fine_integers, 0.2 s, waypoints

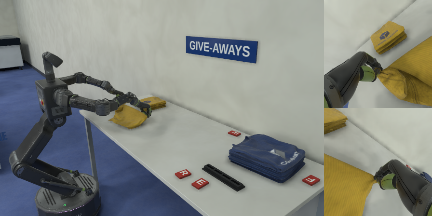R 600 -365 81, 17 -2 -99, 97 -18 17, 0, tips 14 53 119, 21 53 125, 2 57 126, -12 49 122, -28 51 109. L 603 71 76, 15 -1 -99, -99 -2 -15, 0, tips 15 -53 119, 23 -55 125, 5 -55 125, -13 -49 122, -27 -52 109. Base. Camera -386 -2026 828, 53 78 -34, 82 -57 -3
60014,-36478,8099,23156,19204,1756,0,1357,5320,11894,2128,5267,12466,155,5683,12620,-1230,4862,12197,-2780,5085,10926,60336,7136,7562,-21682,21359,-1739,0,1471,-5252,11909,2272,-5488,12522,538,-5467,12475,-1261,-4943,12201,-2719,-5207,10929,0,0,0

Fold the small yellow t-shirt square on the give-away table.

62884,-36611,6029,23136,18855,1948,0,2118,8004,9970,1926,3119,11327,467,4159,11811,-1230,4858,12198,-2775,5082,10926,63090,7117,5429,-21405,21463,-1904,0,2129,-8027,9988,1895,-3074,11290,518,-4271,11855,-1262,-4938,12201,-2756,-5286,10929,1,10,0
